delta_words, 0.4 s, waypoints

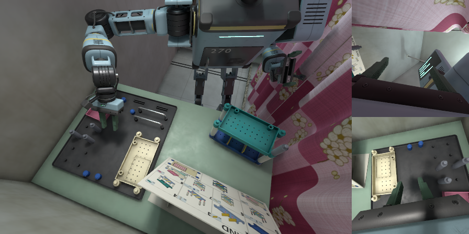R -290 604 274, -14 84 -53, -97 0 25, 40. L 463 518 480, -25 -80 -54, 10 -58 81, 110. Base. Camera 741, -3 89 46, 100 3 0

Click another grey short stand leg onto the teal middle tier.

R left 116 down 41 away 24 tipnear 2 cw 5 tipleft 1 L right 0 B500500500
